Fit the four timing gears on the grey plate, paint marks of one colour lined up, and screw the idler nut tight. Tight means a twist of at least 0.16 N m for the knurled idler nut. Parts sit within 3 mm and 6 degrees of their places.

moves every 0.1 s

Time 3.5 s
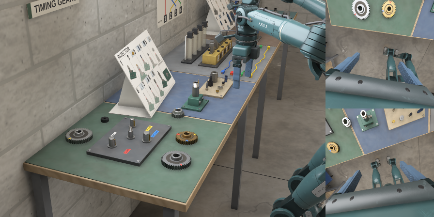C525 R585622667500600499547500588110e638578721 L567628581501600499548500588110e600576514

hold
B502502503
B507506509
B513512518
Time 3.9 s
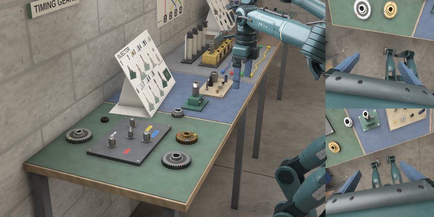C525 R582621665500600499546501589110e635578720 L565628578500600499546500589110e600576513

B519518527
B525523536
B530528543
B534532549
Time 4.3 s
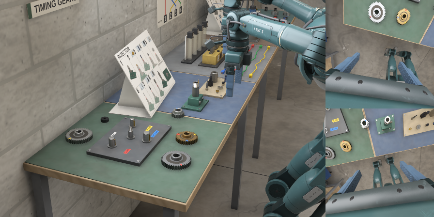C525 R566622652500600499537500593110e612578712 L557628565501600499537500593110e598576502

B537535553
B539537557
B540538558
B540539558
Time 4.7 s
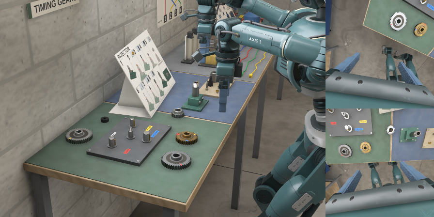C525 R540622627501600500521500598110e575578693 L546628539501600500522500598110e596576483

B538537556
B536535553
B533532549
B529528543
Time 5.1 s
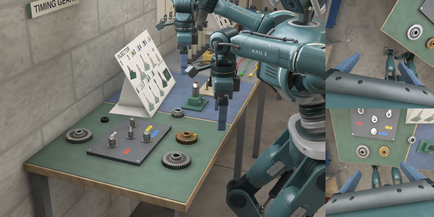C525 R517622595501600500504500600110e544578669 L539628509501600500504500600110e598576466

B525523536
B520518527
B513512519
B506506510
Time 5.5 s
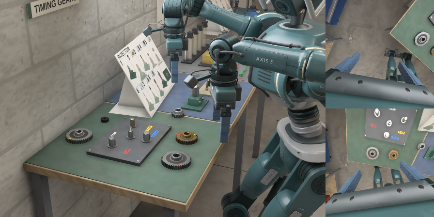C525 R510622581501600500496500600110e528578654 L537629497501600500497500600110e600576456

hold
hold
hold
hold
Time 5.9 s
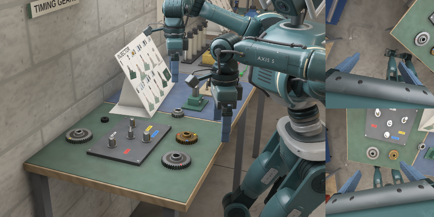C525 R510622580501600500496500600110e527578653 L538628497501600500496500600110e601576456

hold
hold
R500501501500501500460
R501504505500503500460
R501508512500507500460
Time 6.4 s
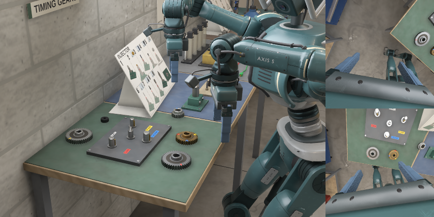C525 R510622581501600500498500600098e527578654 L538628496501600500496500600110e601576456

R502515525500515500460
R504523537500522500500
R505530547500528500500
R506534554500532500500
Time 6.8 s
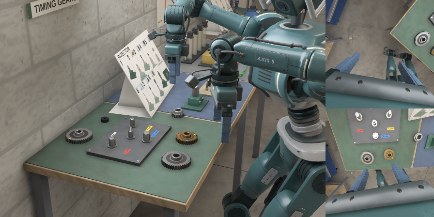C525 R511632595500600500528500596062e530582669 L538628496501600500496500600110e601576456

R507536557500534499500e522514554
R507536558500535499500
R507536557500535500500
R506536557500534500500
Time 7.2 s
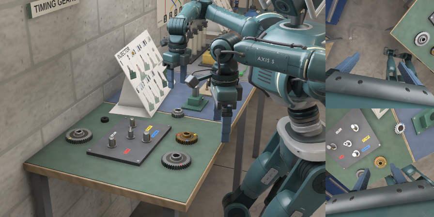C525 R514647620500600499572500570058e541589691 L538628496501600500496500600110e601576456

R506536557500534499500
R506536556501534499500
R506536553501533500500
R505536549501530500500
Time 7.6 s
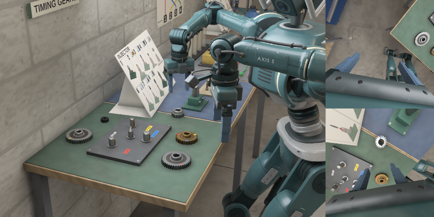C525 R516663644500600500597500526058e558599708 L538628496501600500496500600110e601576456

R504536539500524500500
R503535528500517500500e519509510
R502531515500509500500
R500525506
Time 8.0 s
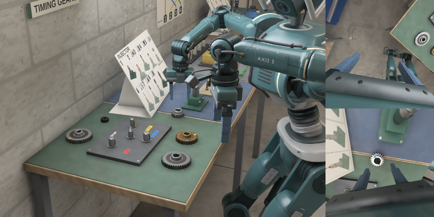C525 R518678657500600499600500499058e567604713 L538628496501600500496500600110e601576456

R500518502501501500500
R500511500
R500504499500500500500
R500501500
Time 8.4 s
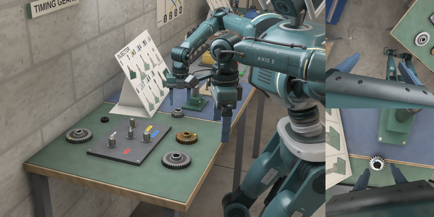C525 R518683658501600500600500498058e566605712 L538628496501600500496500600110e601576456

hold
hold
R496503500500499500500
R493508501500498500500
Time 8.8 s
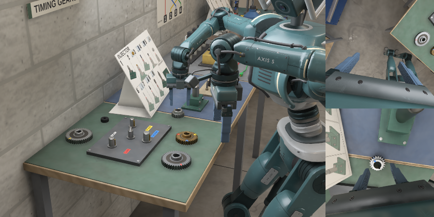C525 R517684658500600500600500499058e565606712 L538628496501600500496500600110e601576456

R495514501
R498517501
R499515500
R500510500500500500460
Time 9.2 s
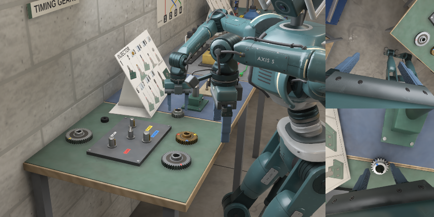C525 R516690658501600500600499500058e563607711 L538628496501600500496500600110e601576456

R500505500500500500460
R500502500500500500460
R500500500500500500460
R500500500500500500463
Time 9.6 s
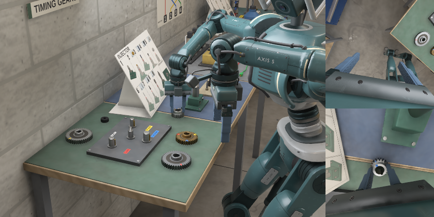C525 R516692658501600500600499500037e563608711 L538628496501600500496500600110e601576456

hold
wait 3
R500496500
R499492499500499500500
R496483492500497500500
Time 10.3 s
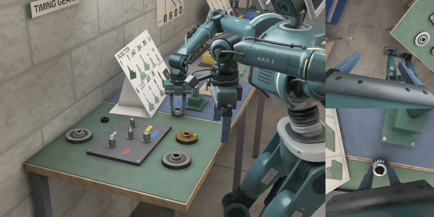C525 R516690658501600500600499501037e563608711 L538628496501600500496500600110e601576456

R492476484500494500500
R486471473500488500500
R480470463500483500500e467486477
R475476454500480500500
